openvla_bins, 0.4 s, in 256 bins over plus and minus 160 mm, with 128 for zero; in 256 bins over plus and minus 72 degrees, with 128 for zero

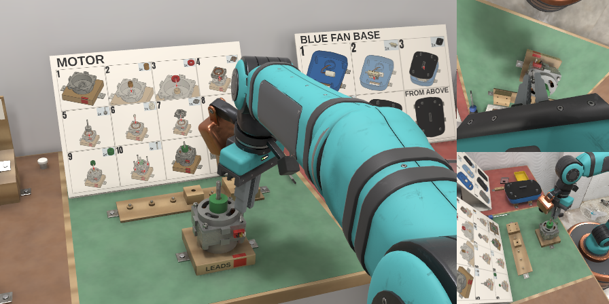R 28 85 928, -11 82 56, -68 35 -65, 9. Camera 655, 2 -87 -49

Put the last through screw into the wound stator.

128 141 134 128 128 128 0
